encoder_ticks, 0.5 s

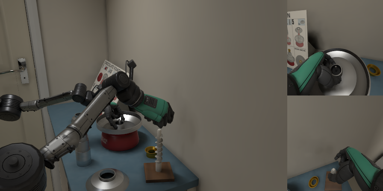R joints 74 40 -53 87 -143 72 -89, 702 -205 218, 37 41 -83, 74 -67 0, 34, tips 15 13 124, 15 80 125, 6 43 74, -10 40 66, -21 39 60. L joints 52 19 -41 87 13 -70 82, 672 73 91, 29 -43 -85, -85 -53 -1, 25, tips 14 -19 124, 14 -73 125, 6 -45 63, -11 -43 56, -22 -42 51. Torso joints 222. Base. Camera 302 -835 567, 45 83 -33, 88 -48 0
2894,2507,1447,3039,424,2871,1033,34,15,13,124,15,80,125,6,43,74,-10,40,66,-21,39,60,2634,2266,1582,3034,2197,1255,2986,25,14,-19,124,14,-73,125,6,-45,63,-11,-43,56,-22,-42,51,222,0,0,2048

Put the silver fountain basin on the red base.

2841,2511,1424,3031,387,2808,1062,22,15,21,124,15,71,125,6,43,75,-10,40,66,-21,39,60,2635,2266,1582,3034,2197,1253,2985,29,14,-16,124,14,-75,125,6,-45,63,-11,-42,56,-22,-42,51,222,0,0,2048
